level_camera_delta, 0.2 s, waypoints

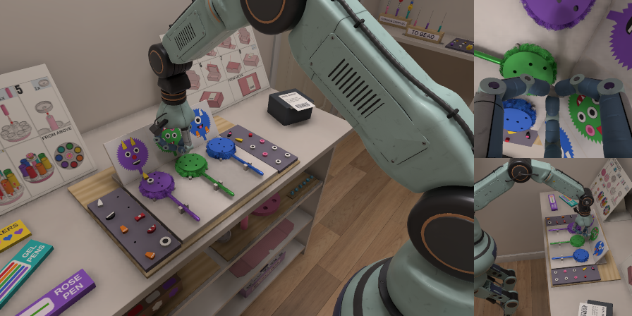R -136 526 692, 0 100 -1, -63 1 78, 9, tips 0 -13 132, 10 6 133, -11 6 132. Base. Camera 606, 3 62 78, 100 -4 0

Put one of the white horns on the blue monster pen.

R540501536500496499491t500503498i495497497m504498498 B500500500
